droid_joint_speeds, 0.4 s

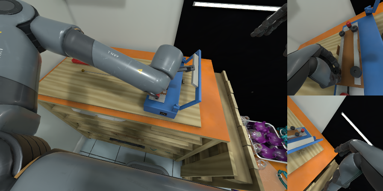R joints 47 92 -10 118 96 -84 28, 521 -303 320, 0 0 -100, 97 26 0, 96, tips 17 -13 122, 29 106 123, 6 107 125, -18 107 121. L joints 98 53 -90 134 65 -94 127, 477 31 111, 0 -1 -100, -90 -43 0, 15, tips 16 -31 123, 25 -64 124, 6 -62 124, -13 -42 57. Torso joints 596. Base. Camera 122 14 482, 59 12 -80, 19 -98 0

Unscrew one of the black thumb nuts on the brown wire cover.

[0.01, 0.00, 0.00, 0.00, 0.00, 0.00, 0.01, 0.00, 0.000, 0.000, 0.000, 0.000, 0.000, 0.000, 0.000, 0.000, 0.000, 0.000, 0.000, 0.000, 0.48, -0.46, -0.22, -0.55, 1.06, -0.26, 1.23, 1.00, 0.000, 0.000, 0.000, 0.000, 0.000, 0.000, 0.000, 0.000, 0.000, 0.000, 0.000, 0.000, 0.000, 0.000, 0.000, 0.000]
